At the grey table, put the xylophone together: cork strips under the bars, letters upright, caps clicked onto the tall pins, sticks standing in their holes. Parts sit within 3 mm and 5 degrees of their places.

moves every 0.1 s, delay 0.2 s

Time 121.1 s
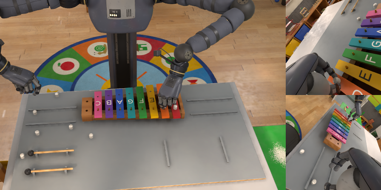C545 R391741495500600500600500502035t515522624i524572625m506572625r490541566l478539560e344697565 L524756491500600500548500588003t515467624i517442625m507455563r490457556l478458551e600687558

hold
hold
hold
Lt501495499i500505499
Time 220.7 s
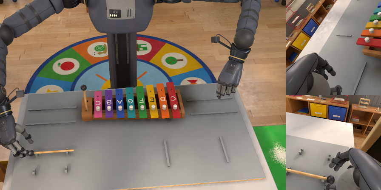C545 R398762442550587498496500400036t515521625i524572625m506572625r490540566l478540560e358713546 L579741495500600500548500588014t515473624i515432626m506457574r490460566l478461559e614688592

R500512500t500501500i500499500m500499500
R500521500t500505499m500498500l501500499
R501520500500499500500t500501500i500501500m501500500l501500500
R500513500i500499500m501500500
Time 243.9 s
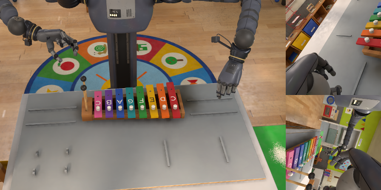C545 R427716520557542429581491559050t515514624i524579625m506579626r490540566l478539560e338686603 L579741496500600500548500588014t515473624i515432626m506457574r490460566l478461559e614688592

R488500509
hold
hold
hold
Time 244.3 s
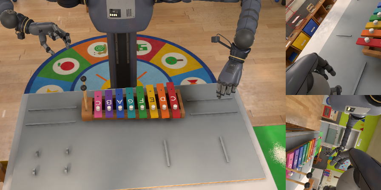C545 R420712525557542429580491559050t515514624i524579625m506579626r490540566l478539560e340687614 L579741496500600500548500588014t515473624i515432626m506457574r490460566l478461559e614688592

hold
hold
hold
hold
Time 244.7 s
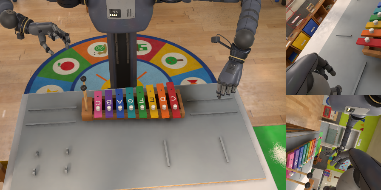C545 R420713525557542429580491559050t515514624i524579625m506579626r490540566l478539560e340687614 L579741496500600500548500588014t515473624i515432626m506457574r490460566l478461559e614688592

hold
hold
hold
hold
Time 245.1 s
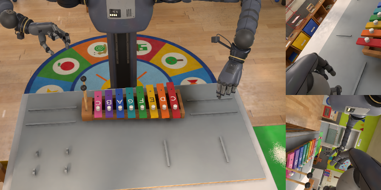C545 R420713525557542429580491559050t515514624i524579625m506579626r490540566l478539560e340687614 L579741496500600500548500588014t515473624i515432626m506457574r490460566l478461559e614688592

hold
hold
hold
hold
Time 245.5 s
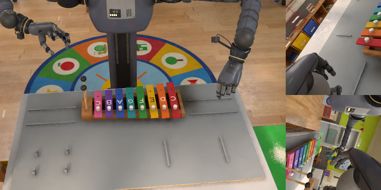C545 R420713525557542429580491559050t515514624i524579625m506579626r490540566l478539560e340687614 L579741496500600500548500588014t515473624i515432626m506457574r490460566l478461559e614688592

done
